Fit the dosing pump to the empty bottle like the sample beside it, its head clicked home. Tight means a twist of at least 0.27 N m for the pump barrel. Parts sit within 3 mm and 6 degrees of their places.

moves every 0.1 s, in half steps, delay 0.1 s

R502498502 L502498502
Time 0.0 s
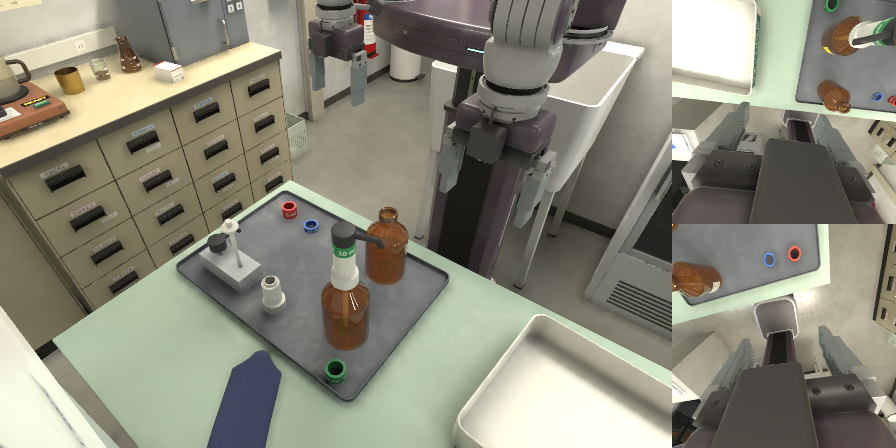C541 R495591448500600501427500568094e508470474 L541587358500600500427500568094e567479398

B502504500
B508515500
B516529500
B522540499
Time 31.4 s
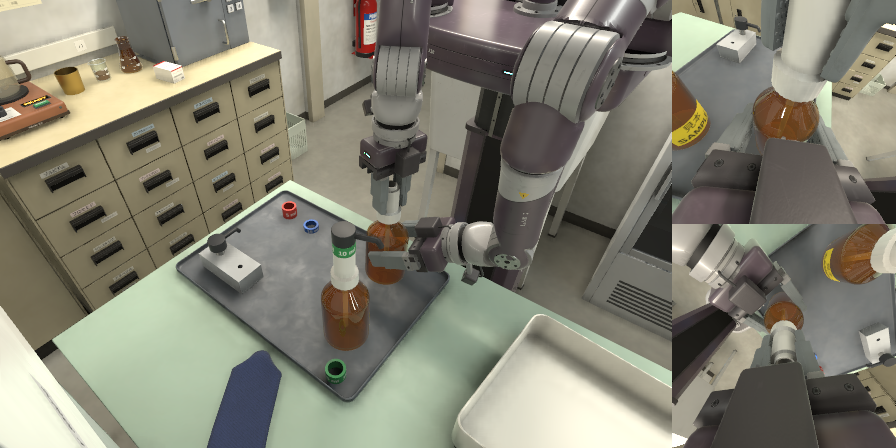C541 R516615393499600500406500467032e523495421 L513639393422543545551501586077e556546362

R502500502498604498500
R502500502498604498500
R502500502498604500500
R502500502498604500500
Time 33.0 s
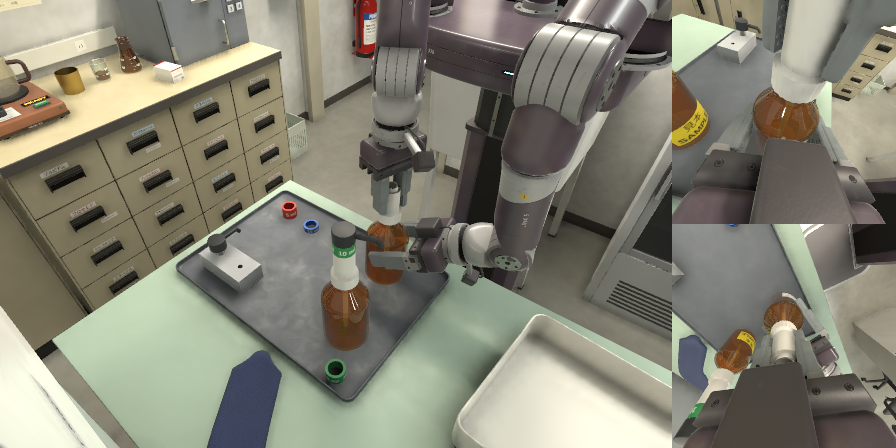C541 R516616393500600500590500544032e523495421 L513639393422542546550501586077e556546362

R502498502500580500500
R500498502500540500500
hold
R502498502
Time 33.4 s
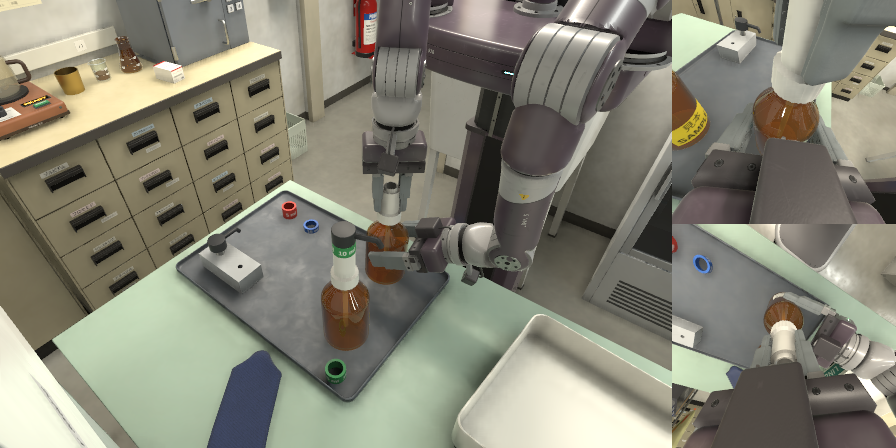C541 R516616393500600500600500499032e523495421 L513639393422542546550500586077e556546362

hold
R502498502500500502512
hold
hold
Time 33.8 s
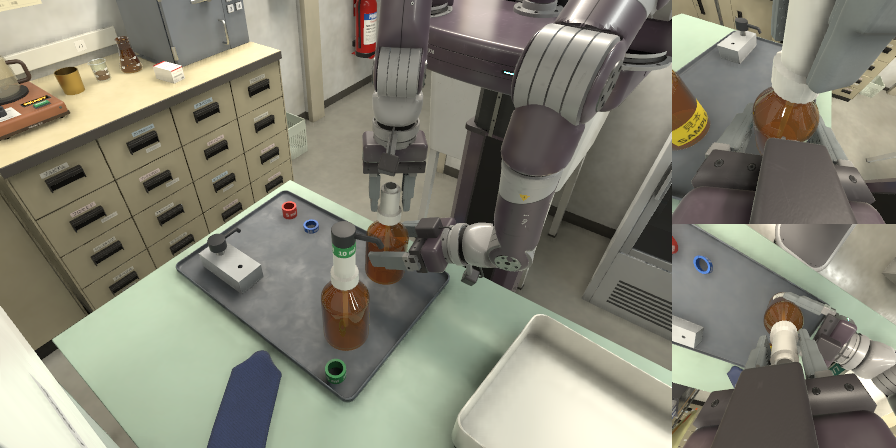C541 R516616393499600500600501498044e523495421 L513639393422542546550500586077e556546362

hold
R500498502498474500500
R500498502500430500500
R502500502500402500500
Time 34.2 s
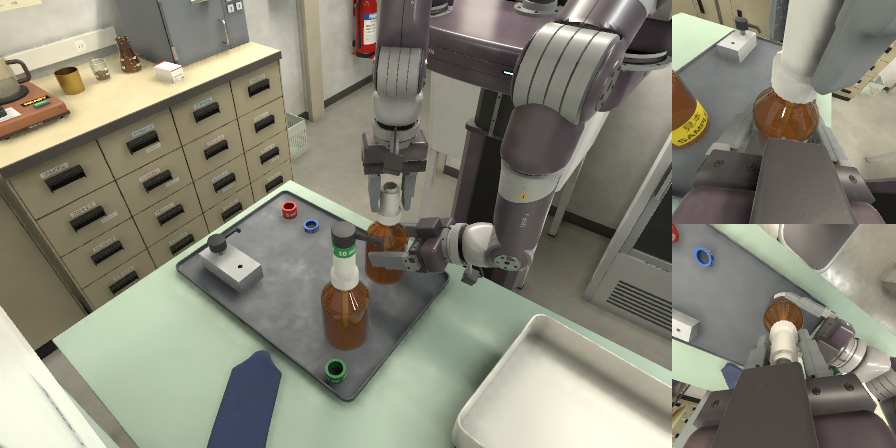C541 R516616393500600500597500522044e523495421 L513639393422542546550500586077e556546362

R502500502500392500500
R500498502500390500500
R500498502500390502500
R502498502500392502500
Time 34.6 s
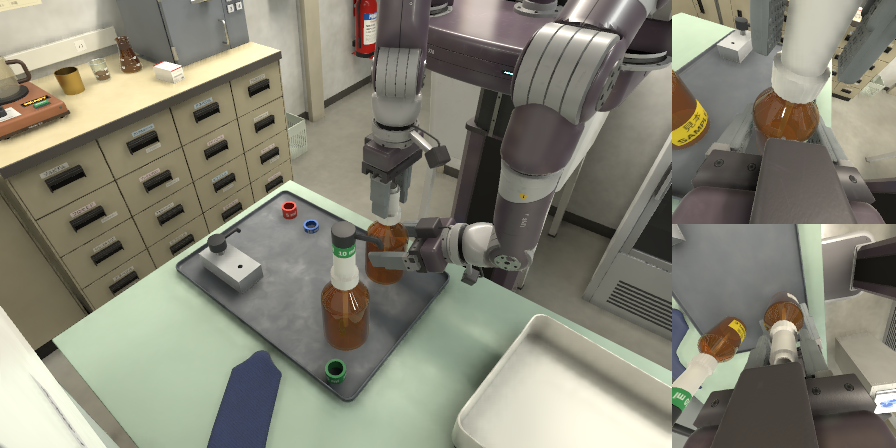C541 R516616393500600500551500586044e523495421 L513639393422542546550500586077e556546362

R502498502500392500500
R502498502500390500500
R500498502500390502500
R500498502500390502500
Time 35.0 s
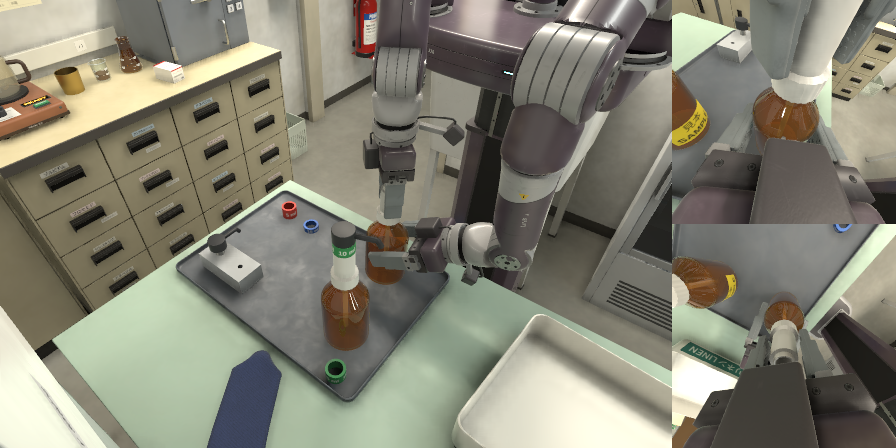C541 R516616393500600500482500598044e523495422 L513639393422542546550500586077e556546362

R502498502502390500500
R502498502502390500500
R502498502500392500500
R499500504500392502500
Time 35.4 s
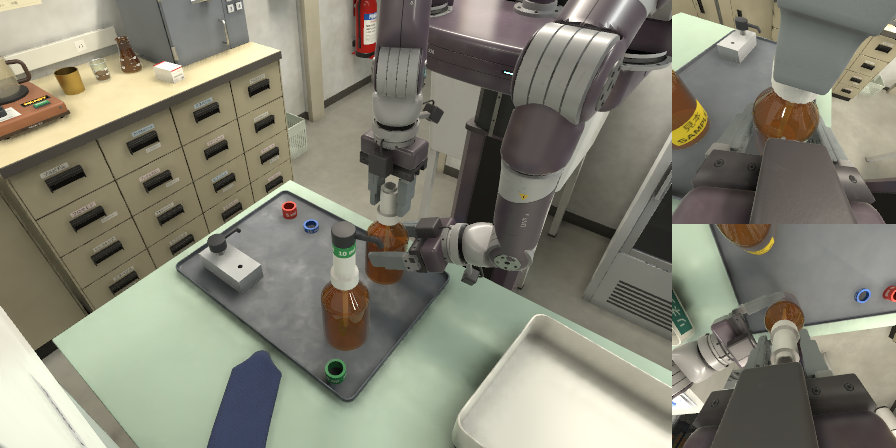C541 R516616393500600500415500553044e523495421 L513639393422542546550500586077e556546362

R499500504500390502500
R502498502500390500500
R502498502500390500500
R500498502500390502500
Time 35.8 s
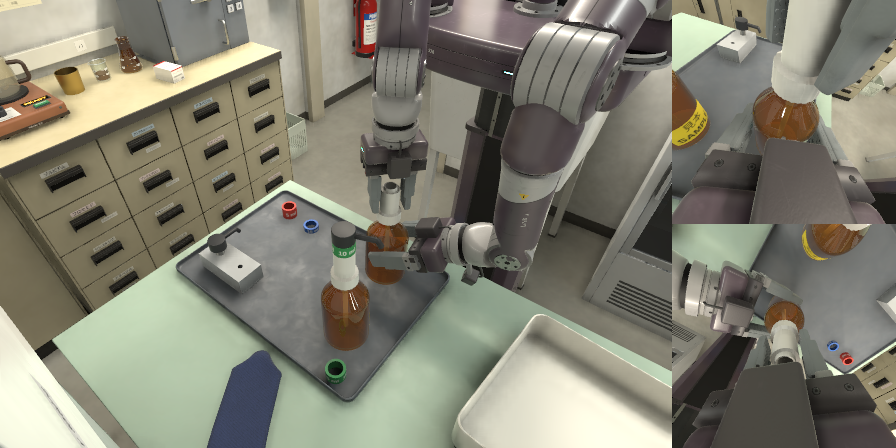C541 R516616393500600500406500465044e523495422 L513639393422542546550500586077e556546362

R500498502500392502500
R502498502500416500500
R502498502500458500500
hold
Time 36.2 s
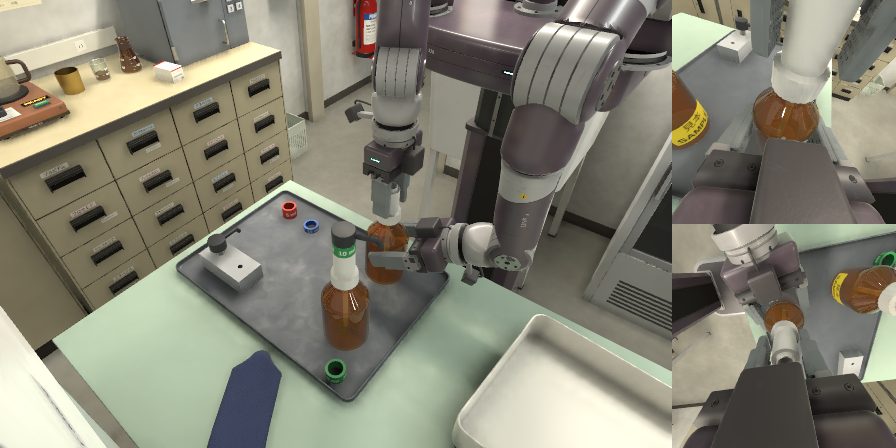C541 R516616393500600500442500419044e523495422 L513639393422542546550500586077e556546362

hold
R502498502500502500484
hold
R499500504500500500500
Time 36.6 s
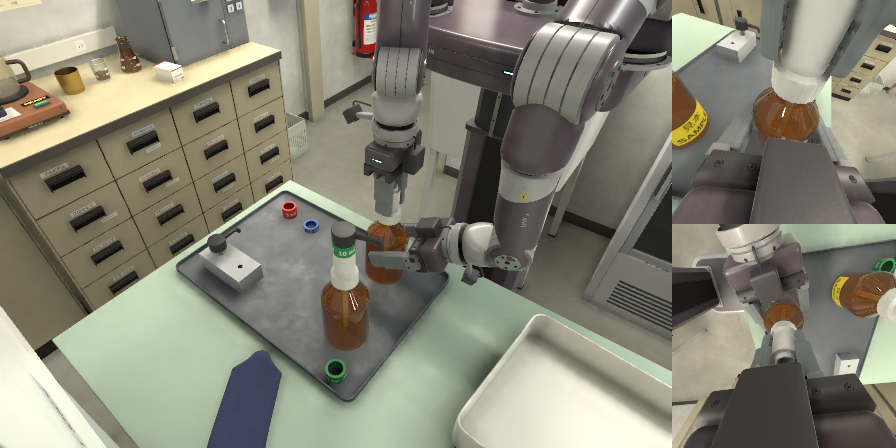C541 R516616393500600500442500419032e523495422 L513639393422542546550500586077e556546362

Re499496492
R501500504500506500495
R502500502500540500500
R502500502500576500500
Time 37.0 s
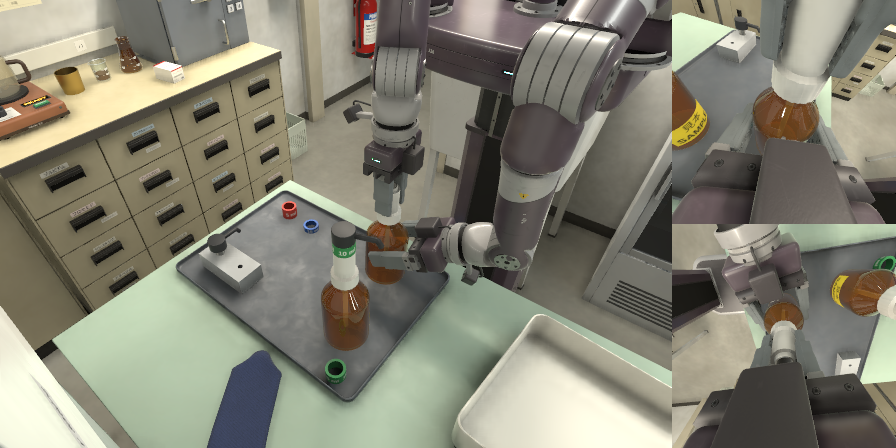C541 R516616393500600500437500422032e522495421 L513639393422542546550500586077e556546362

R502500502500592500500
R502500502500596500500
R500500502500596498500
R499500504498596498500
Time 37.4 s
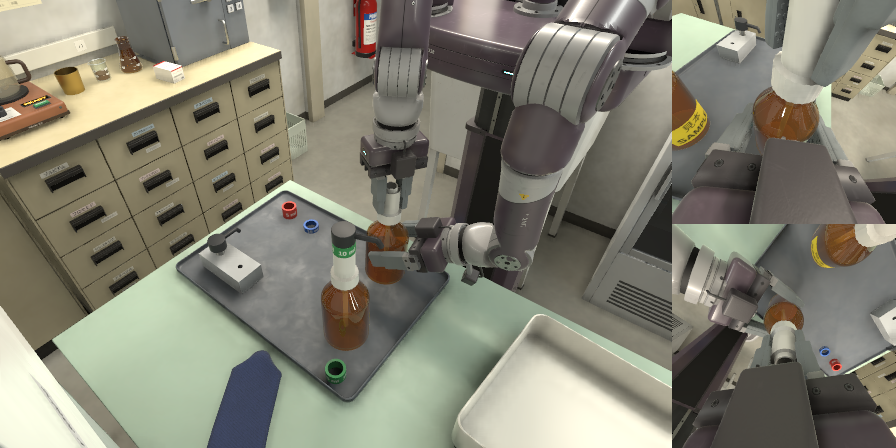C541 R516616393500600500401500488032e523495421 L513639393422542546550500586077e556546362

R501500504498596498500
R502500502500596498500
R502500502500596498500
R502500502498596498500
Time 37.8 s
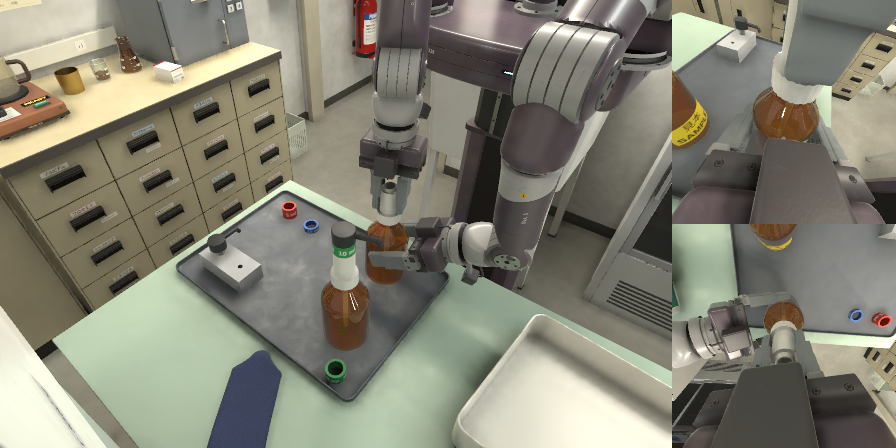C541 R516616393499600500417499556032e523495421 L513639393422543546550500586077e556546362

R502500502498596498500
R502500502498596498500
R502500502498596498500
R502498500498596498500
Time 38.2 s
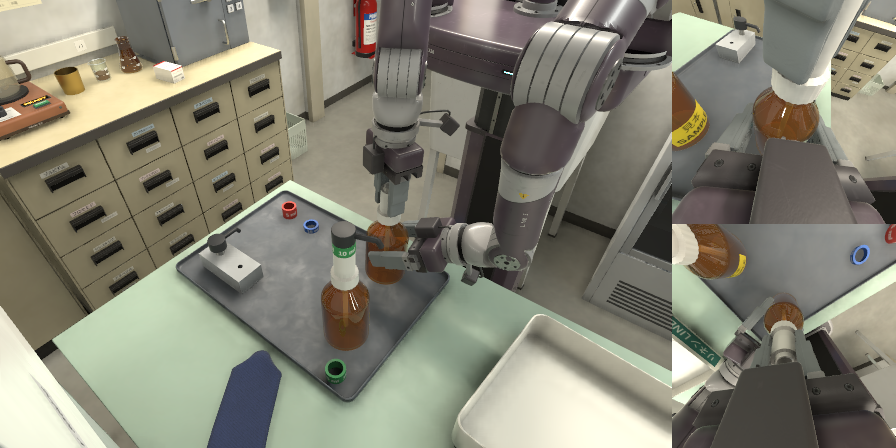C541 R516616393500600500465500594032e523495421 L513639393422543547551500586077e556546362

R502498502498584500500
R500498502498566500500
R500498502498548500500
R500498502498534500500
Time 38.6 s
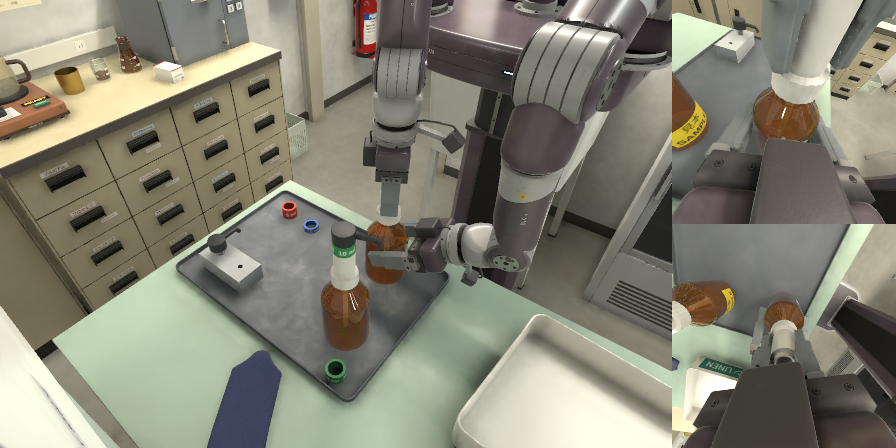C541 R516616393500600500518500598032e523495421 L513639393423543547552500586077e556546362

R502500502498520500500
hold
hold
hold
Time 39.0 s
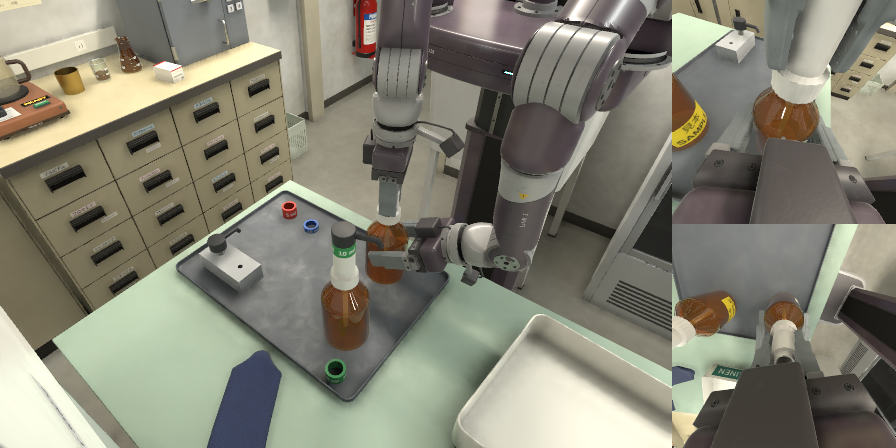C541 R516616393500600500528500596031e523495421 L513639393422542546551500586077e556546362

R500498502498502500490
hold
hold
hold
R500500502500514500500
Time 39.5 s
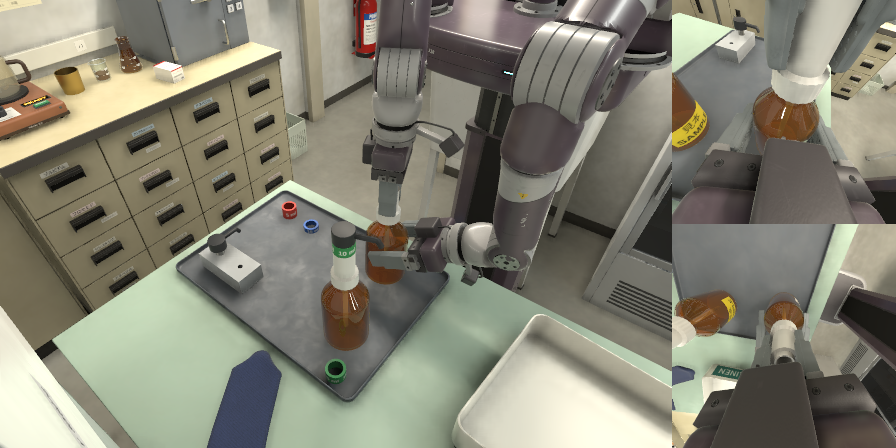C541 R516616393500600500528500596031e523495421 L513639393422543546551500586077e556546362

R500500502500536500500
R502500502498550500500
R502498502498552500500
R502498500498548498500
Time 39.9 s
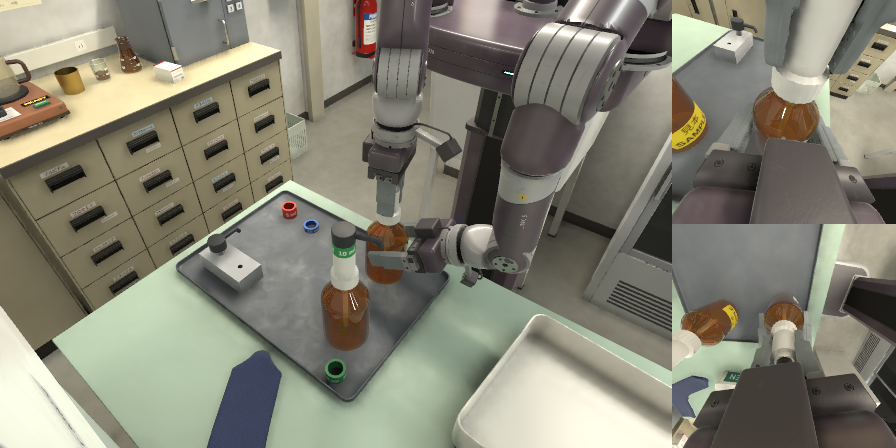C541 R516616393499600500548500588031e523495421 L513639393423542548554500584077e556546362

R500500502498540500500
R500500502498530500500
R500500502498518500500
hold
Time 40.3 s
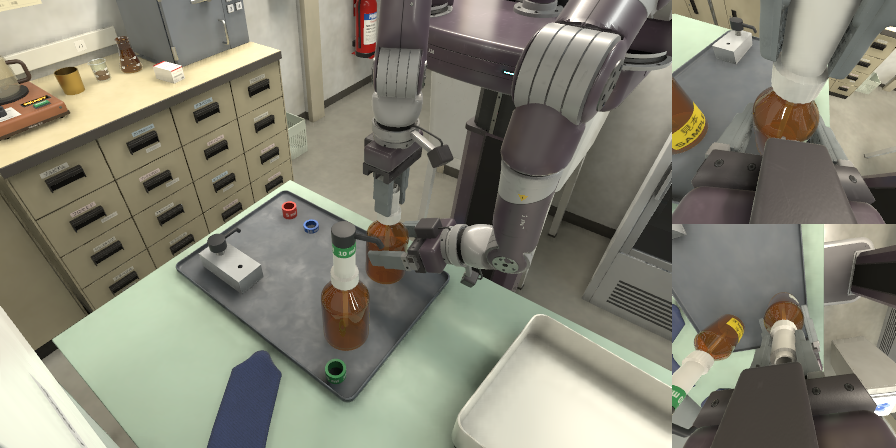C541 R516616393500600500564500577032e523495421 L513639393423542548553500585077e556546362

hold
R500500502498508502521 L500498500500492500517
hold
hold
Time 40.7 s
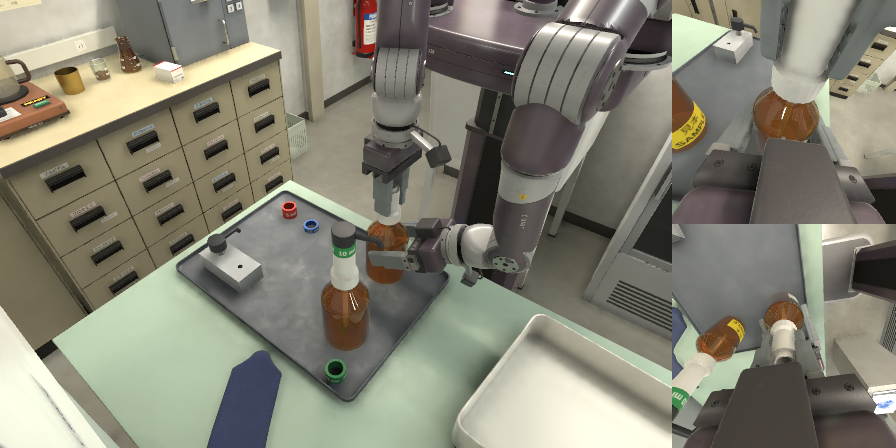C541 R516616393500600500566500575037e522495421 L513639393423542548553500585086e556546362

R500498502500502500500
R502494502
R502484502
R502468502 L504498501
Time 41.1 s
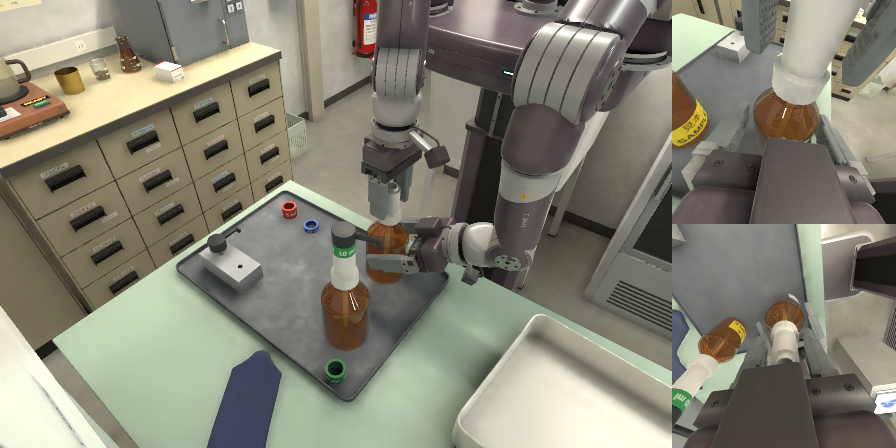C541 R516616393500600500568500574053e523495421 L513639393422542546550500586094e556546362

R500446502 L518490493
R500430502500498500500 L534480482
R493438503500486500500 L555468467498500498500
R485460503500472500500 L565462453495500493500
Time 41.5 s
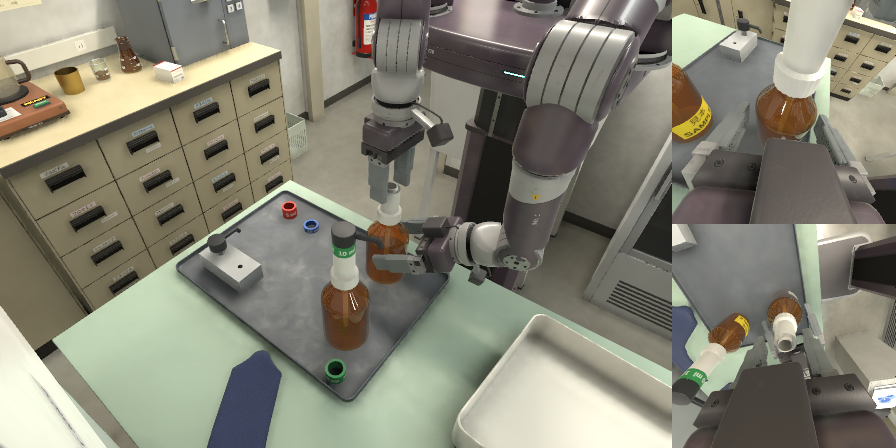C541 R516606393500600499567500574053e524487426 L517637391421542545550500587094e559544359

R469478504502464500500 L549462430493500484500
R450490505502462500500 L522468411489500480500
R430504506500462500500 L493474401488500477500
R413516507500464502500 L473480400486502477500
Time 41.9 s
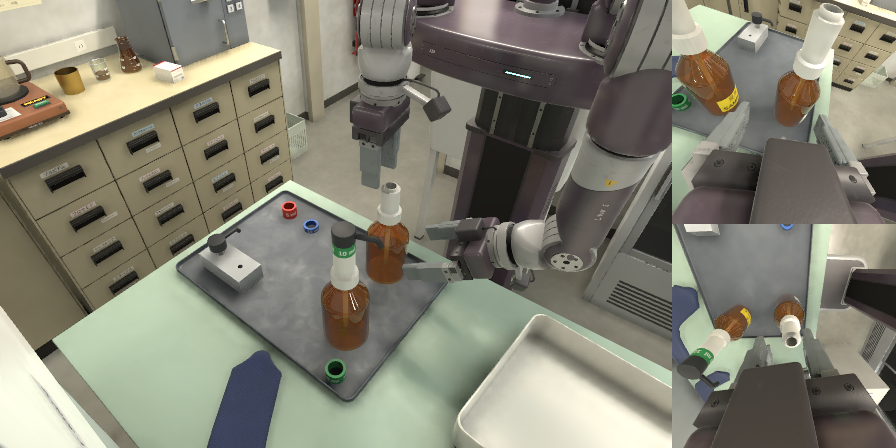C541 R510600393500600500548500588053e520484430 L527629376426552542549500587094e571531351

R403524509500468502500 L461484399486500477500
R401530510500470502500 L457490401486500477500
R401534510500470502500 L450498406486500477500
R403538509500470502500 L443508412486498477500
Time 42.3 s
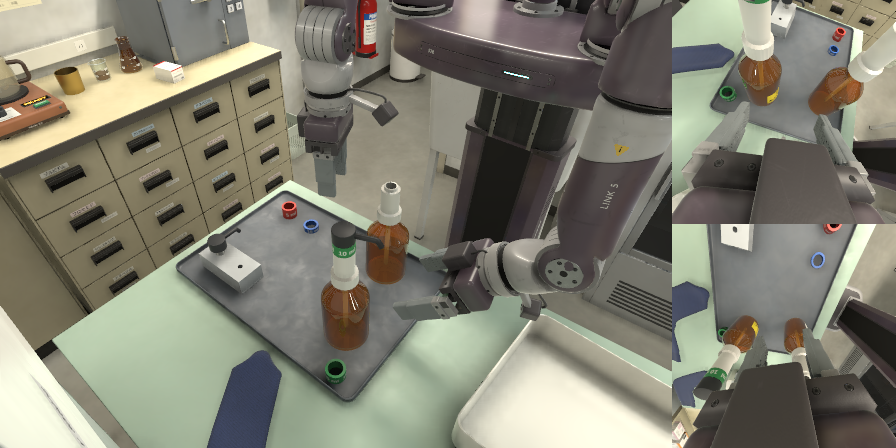C541 R487606394501600500521500598053e504492429 L519626351437569536550500587094e567522351

R403540509500468502500 L437516423487498479500
R403540509500464502500 L436522438489498482500
R403538509500464502500 L447520458490498486500
R403538509500464502500 L460516472492498490500
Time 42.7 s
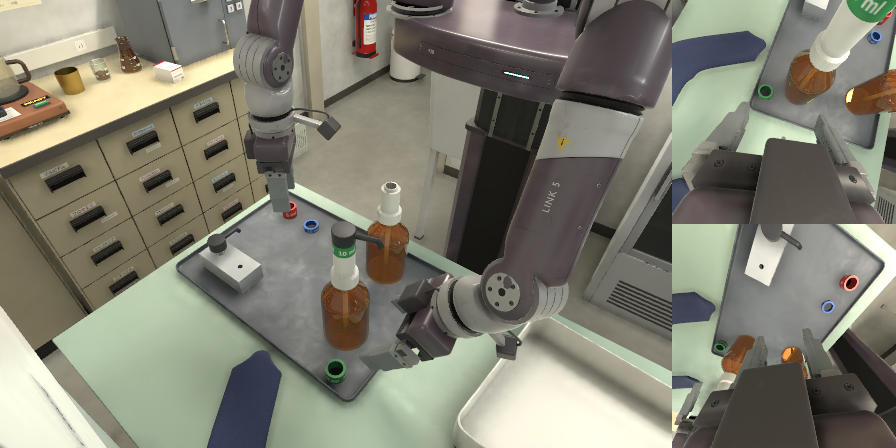C541 R469613395501600500500500600053e494500429 L507630337447579530549499587094e561527352

R405538509499464504500 L475512483495498495500
R407538510499464504500 L485508491496500497500
R409536508500464502500 L491504494498500498500
R417534507500468502500 L494502497498500498500
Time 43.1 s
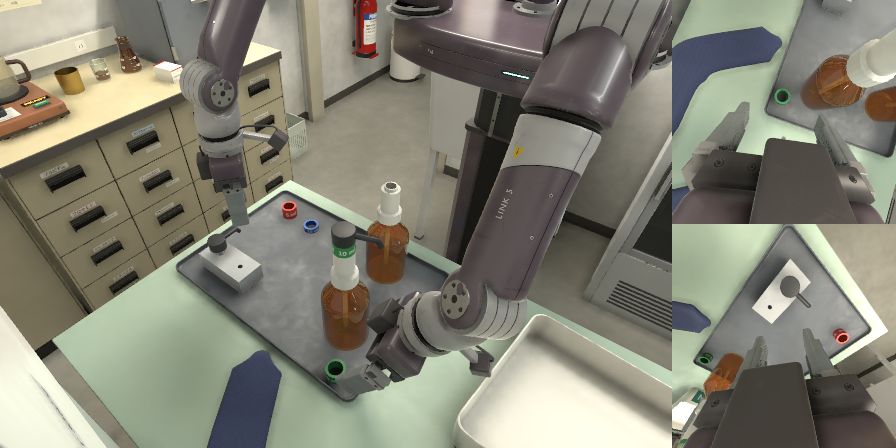C541 R446623397501600500470500595053e480519431 L500633331452583527549500587094e557534353

R438526505500476502500
R461516503500484502500 L500498502
R481506503
hold
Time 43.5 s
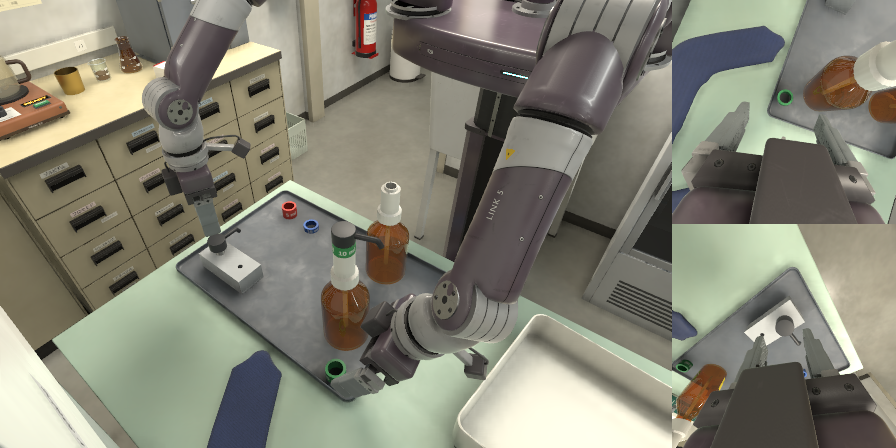C541 R433628398501600500455500589053e476528433 L499633331452584526548500587094e557534354

hold
hold
hold
L497504504500500500460
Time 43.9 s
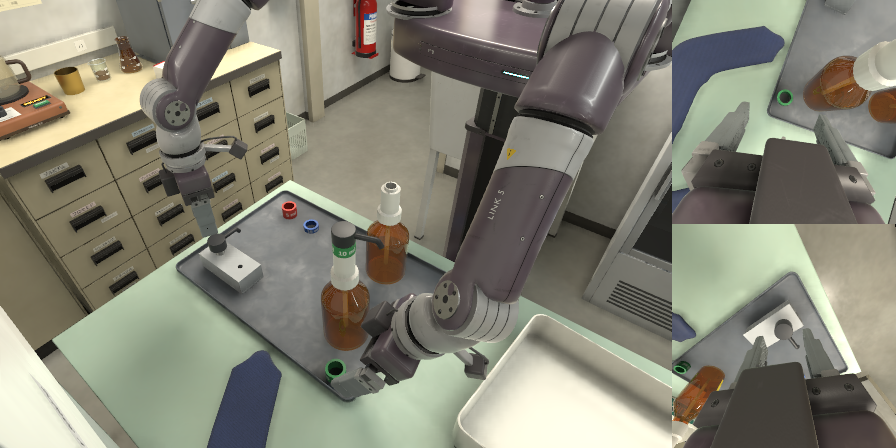C541 R433628398500600500455500589053e476528433 L499633331452584526548500587094e557535354

L493514507500500500460
L485528514500500500460
L479536516500500500487
L476544520
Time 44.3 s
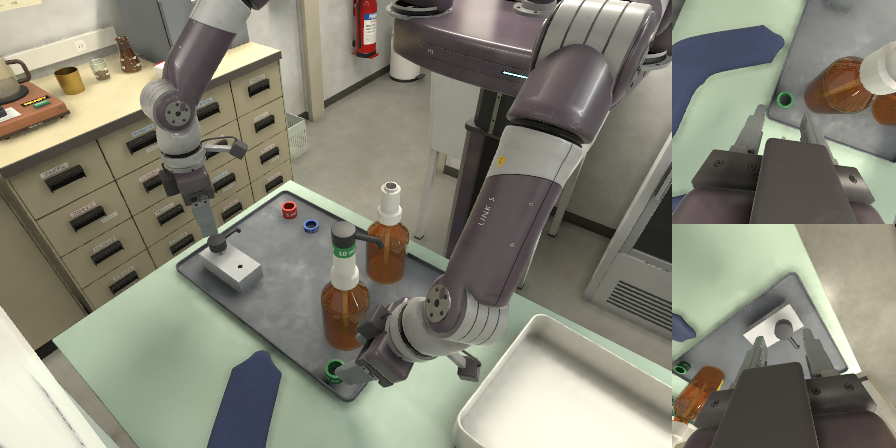C541 R433628398500600500455500589053e476528433 L497638333453584527549500587041e555541355

L476546522
L478540518
L483532515
L488524512
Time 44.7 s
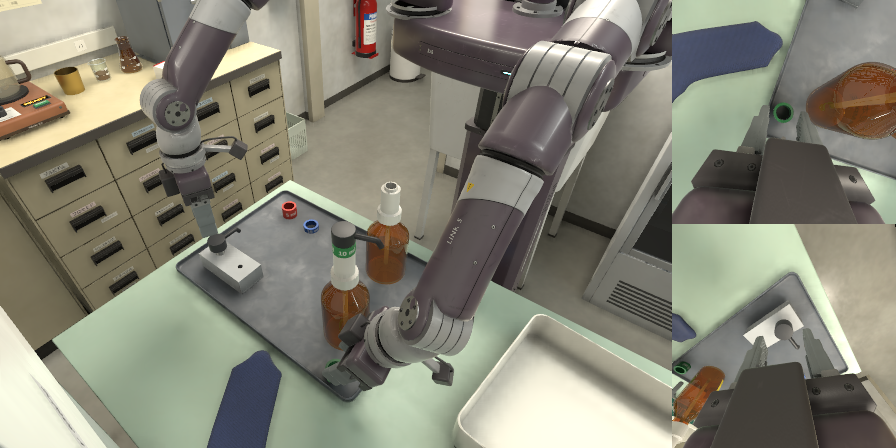C541 R433628398500600500455500589053e476528433 L491647336453584527549499587041e553553359

L491518506
L495510505
L499504504
hold
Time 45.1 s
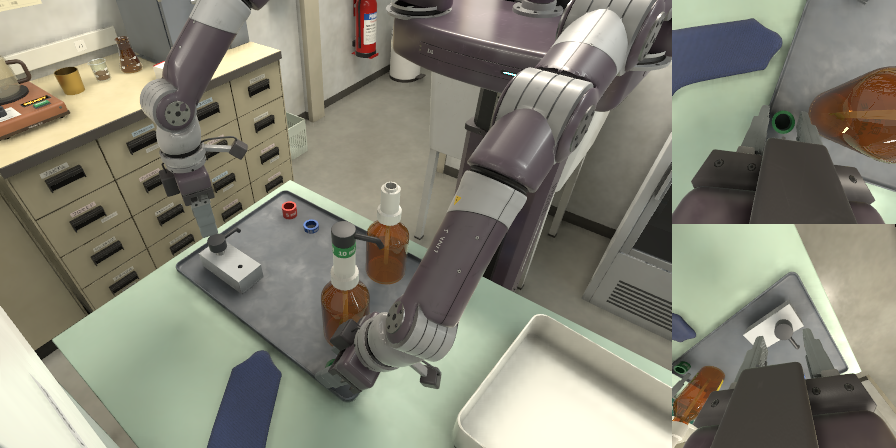C541 R433628398500600500455500589053e476528433 L489651338453584527549499587041e553558361

L502498502
hold
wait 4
L504496503
hold
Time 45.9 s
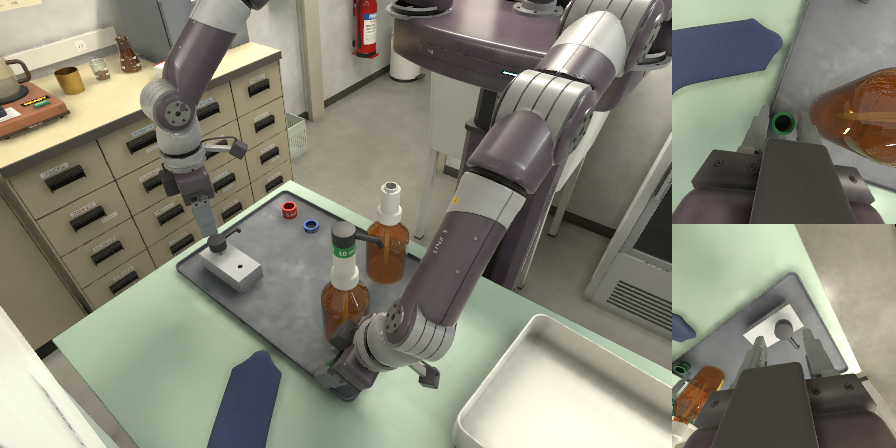C541 R433628398500600500455500589053e476528433 L489651338453584527549500587041e553558361

hold
hold
R506514501 L504498503500500500488
R510532502
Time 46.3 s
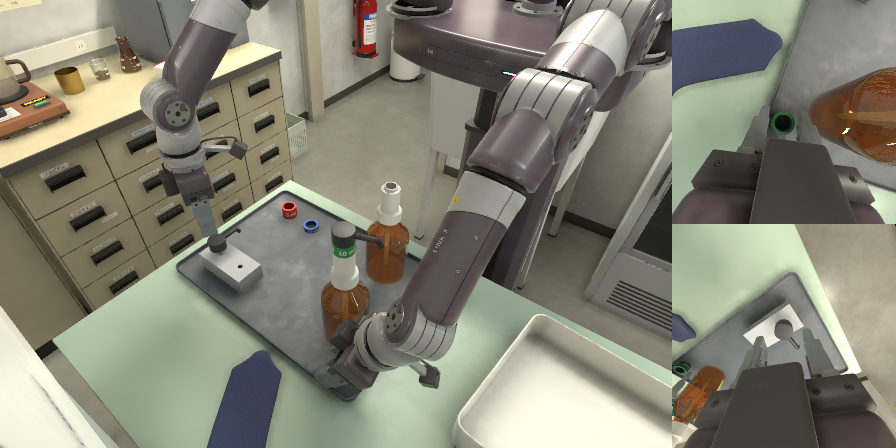C541 R433628397500600500455500589053e476528433 L489651338453584527549500587041e553557361

R510550502
R508556501 L504496503
R506548501 L504486503
R504532503 L502474502
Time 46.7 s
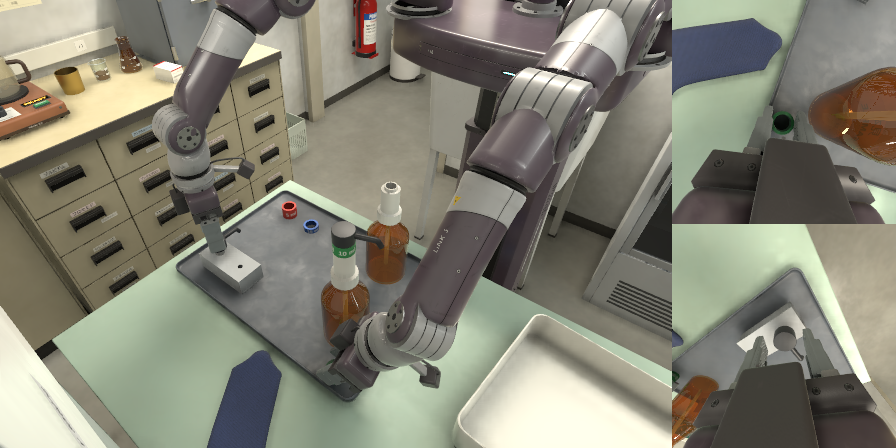C541 R435641398501600501455500589053e476539432 L489650338453584527548500587032e553556360

R502514502 L504458503
L504442503
R502496500 L504430503500500500500
L502422502
